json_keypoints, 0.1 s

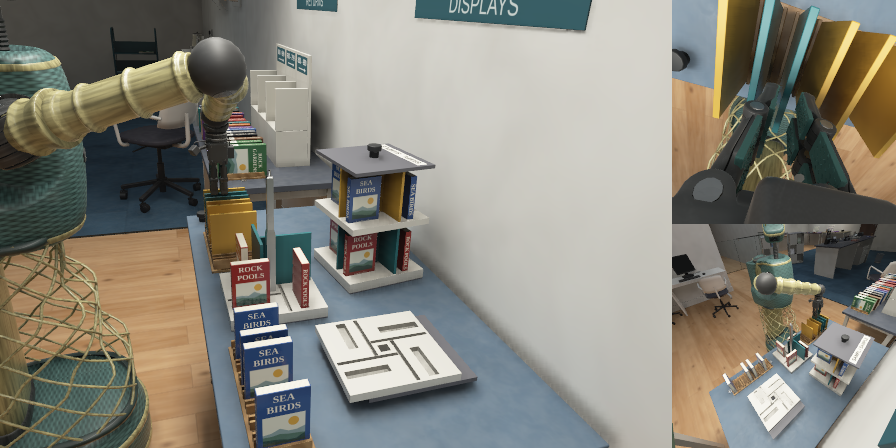R 562 -36 194, -1 1 -100, -10 -100 0, 21. Base. Camera 275 -1562 725, 38 84 -39, 92 -40 4
{"arm": {"points": [562.9, -37.0, 313.9, 564.2, -16.2, 194.0, 560.2, -56.7, 193.8]}, "base": [0.0, 0.0, 0.000]}

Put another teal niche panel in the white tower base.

{"arm": {"points": [562.8, -36.0, 303.7, 564.8, -15.7, 183.8, 561.1, -56.2, 183.7]}, "base": [-0.1, 0.0, 0.000]}
